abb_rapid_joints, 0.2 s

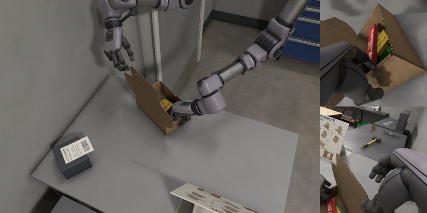R joints 42 -5 72 36 -87 -19, 642 -78 300, -19 39 -90, 80 59 9, 44, tips 15 17 124, 23 76 125, 5 76 125, -11 40 66, -27 38 60. L joints 17 -5 70 39 -60 -94, 560 112 52, 39 -4 -92, -23 96 -14, 24, tips 15 -27 125, 22 -67 125, 5 -66 125, -11 -40 66, -27 -38 60. Torso joints 691. Base. Camera 977 649 1012, -33 -53 -78, -81 59 -5
T_ROB_R: MoveAbsJ [42.0,-5.5,72.3,36.5,-87.4,-19.1], vmax, fine, tool0;
T_ROB_R: g_MoveTo 44.3;
T_ROB_R: Set_thumb [15.3,16.9,124.1];
T_ROB_R: Set_index [23.1,76.2,125.4];
T_ROB_R: Set_middle [5.0,76.2,125.0];
T_ROB_R: Set_ring [-11.3,40.3,66.1];
T_ROB_R: Set_little [-27.0,37.5,60.1];
T_ROB_L: MoveAbsJ [17.0,-5.3,69.6,38.7,-59.6,-94.2], vmax, fine, tool0;
T_ROB_L: g_MoveTo 24.4;
T_ROB_L: Set_thumb [14.5,-27.0,124.5];
T_ROB_L: Set_index [22.2,-66.7,125.3];
T_ROB_L: Set_middle [5.0,-66.0,125.3];
T_ROB_L: Set_ring [-11.3,-39.9,66.4];
T_ROB_L: Set_little [-27.1,-37.8,60.0];
Set_torso [690.5];
Set_base [0.0,0.0,0.0];

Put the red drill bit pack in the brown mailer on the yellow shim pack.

T_ROB_R: g_MoveTo 44.2;
T_ROB_R: Set_thumb [15.0,17.0,124.4];
T_ROB_R: Set_index [23.2,75.8,125.4];
T_ROB_R: Set_middle [5.0,75.8,125.4];
T_ROB_R: Set_ring [-11.3,40.2,66.4];
T_ROB_R: Set_little [-27.1,36.8,59.5];
T_ROB_L: MoveAbsJ [16.9,-5.3,69.6,38.6,-59.6,-94.1], vmax, fine, tool0;
T_ROB_L: g_MoveTo 14.2;
T_ROB_L: Set_thumb [14.5,-32.9,124.5];
T_ROB_L: Set_index [22.2,-61.7,125.3];
T_ROB_L: Set_middle [5.0,-61.1,125.3];
T_ROB_L: Set_ring [-11.3,-39.9,66.7];
T_ROB_L: Set_little [-27.1,-37.8,60.2];
Set_base [-0.1,0.0,0.0];
